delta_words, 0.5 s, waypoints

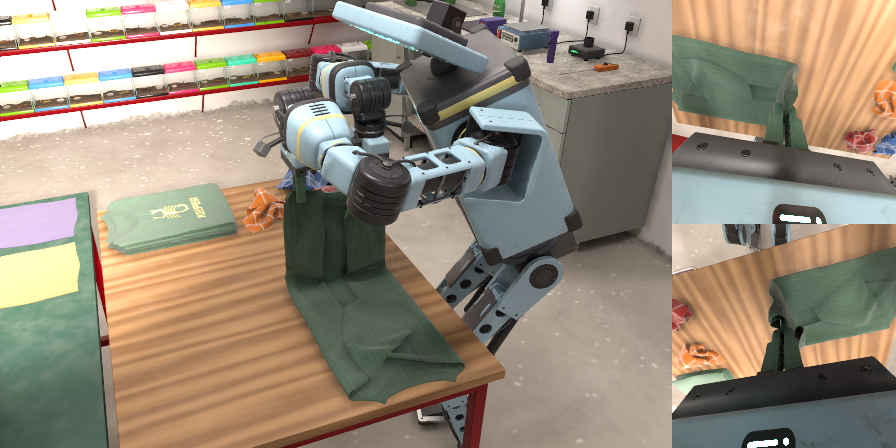R 64 644 1290, -1 100 0, 36 0 -93, 4. L -91 644 1231, 0 100 0, -35 0 94, 6. Base. Camera 1693, -1 50 86, 100 2 0

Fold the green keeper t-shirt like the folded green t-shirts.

R right 0 tipaway 0 close 4 L right 0 open 1 B495512500
